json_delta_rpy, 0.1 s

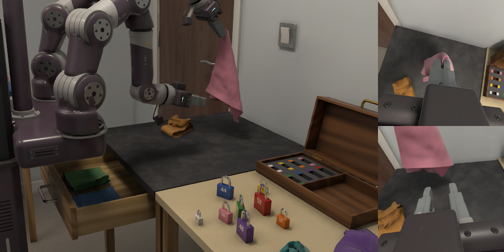R 483 -63 996, 95 16 -27, 17 -99 1, 29. L 603 5 1207, 66 5 -75, 8 -100 0, 3. Base. Camera -203 -1276 1363, 45 84 -31, 88 -47 2

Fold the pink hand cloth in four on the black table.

{"left": {"grip": 0.06}}
